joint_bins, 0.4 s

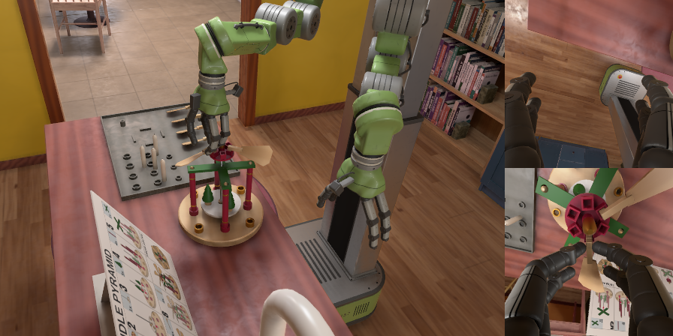R joints -39 39 52 16 43 -124 -27, 554 185 273, 10 6 -99, -33 94 2, 7, tips 18 -10 147, 18 12 147, -18 27 147, -18 -27 146. L joints 50 -25 95 46 66 -155 122, 334 498 235, 0 1 -100, 27 -96 0, 126, tips 18 74 147, 18 -74 147, -18 -74 147, -18 74 147. Torso joints 797. Base. Camera 810 1034 879, -32 -72 -61, -93 38 4

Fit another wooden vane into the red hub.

125 123 123 147 126 120 133 35 128 123 128 128 132 128 128 122 128 128 132 128 128 129 127 128 128 128 128 255 128 128 128 128 128 128 128 128 128 128 128 128 128 128 128 128
